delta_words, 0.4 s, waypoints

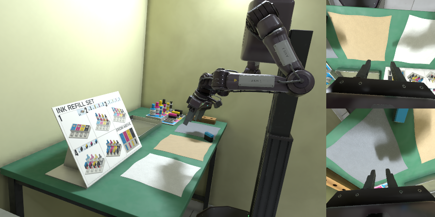R 251 411 1447, -21 95 22, -73 -1 -68, 28. L 146 329 1102, -31 94 14, -40 0 -92, 55. Base. Camera 499, 2 25 97, 100 -9 0

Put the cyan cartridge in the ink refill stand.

R right 50 down 13 near 140 cw 13 L near 1 B500500500
